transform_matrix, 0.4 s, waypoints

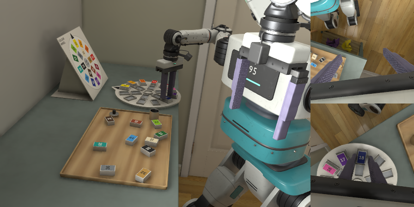R 180 -444 45, 0 0 -100, 92 39 0, 37. L 319 222 285, 0 0 -100, 0 100 0, 128. Base. Camera 760 633 551, -40 -82 -41, -91 40 8
right matrix: -0.388 0.922 0.000 0.180 0.922 0.388 -0.002 -0.444 -0.002 -0.001 -1.000 0.045; gripper: 0.037
left matrix: -1.000 -0.001 0.000 0.319 -0.001 1.000 -0.002 0.222 0.000 -0.002 -1.000 0.285; gripper: 0.128
base: 0.000 0.000 0.000

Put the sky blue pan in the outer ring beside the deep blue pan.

right matrix: -0.192 0.981 -0.005 0.234 0.981 0.192 0.001 -0.397 0.002 -0.005 -1.000 0.069
left matrix: -1.000 -0.001 0.000 0.320 -0.001 1.000 -0.002 0.222 0.000 -0.002 -1.000 0.285
